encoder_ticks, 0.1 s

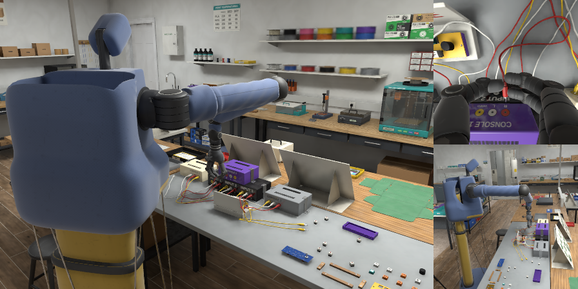R joints 95 42 -119 106 -65 -6 96, 717 -268 119, 2 -2 -100, 56 83 0, 3, tips 0 -15 158, 15 6 160, -15 14 160. Torso joints 905. Base. Camera -1071 -642 890, 93 19 -30, 20 -98 -1
3126,2526,692,3254,1313,1985,3142,3,0,-15,158,15,6,160,-15,14,160,905,0,0,2048

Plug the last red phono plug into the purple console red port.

3116,2528,694,3228,1324,1981,3135,0,0,-13,157,15,5,159,-15,12,159,905,0,0,2048
